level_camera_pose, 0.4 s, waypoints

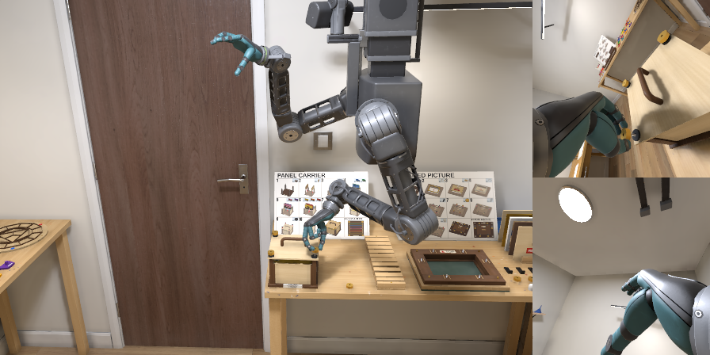R -125 157 1530, -61 34 -71, -48 -88 -1, 96, tips 15 -12 123, 21 106 124, 4 106 125, -13 107 122. L 153 826 1496, 2 88 -48, 98 9 20, 17, tips 15 -30 125, 23 -64 126, 6 -60 124, -10 -41 61. Base. Camera 992, -1 35 94, 100 3 0
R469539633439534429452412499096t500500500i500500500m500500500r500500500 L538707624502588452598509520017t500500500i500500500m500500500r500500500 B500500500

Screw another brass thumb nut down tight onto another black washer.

R469539632 L540708621506595469598501520002t501496499i499504499m500501500
